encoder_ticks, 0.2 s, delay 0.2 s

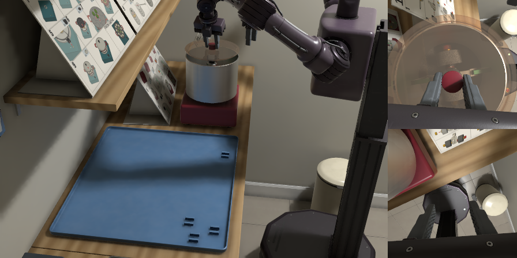R joints 146 37 -125 115 -75 40 -12, 424 -171 285, 0 0 -100, -15 -99 0, 52. L joints 129 22 -114 84 -61 46 -108, 536 16 318, -1 -37 -93, -100 1 0, 31. Torso joints 754. Base. Camera 8 1687 1008, 29 -80 -52, -94 -34 1
3710,2467,630,3355,1196,2500,1915,52,3516,2294,750,3001,1358,2575,820,31,754,0,0,2048

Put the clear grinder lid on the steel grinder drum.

3710,2467,630,3355,1196,2499,1915,52,3505,2301,750,3012,1366,2561,823,0,754,0,0,2048
